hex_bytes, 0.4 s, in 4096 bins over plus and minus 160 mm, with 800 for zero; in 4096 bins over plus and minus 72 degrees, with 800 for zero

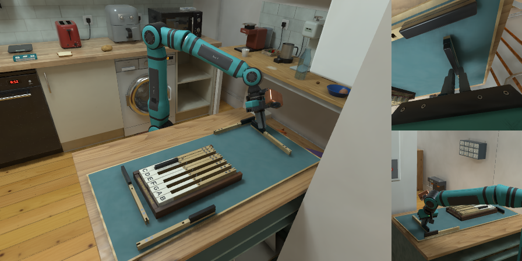R 332 578 935, 24 86 -46, 88 0 47, 10. Camera 1520, 2 55 83, 100 -4 0

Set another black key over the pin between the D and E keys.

6756D25DE7BB809786FF3
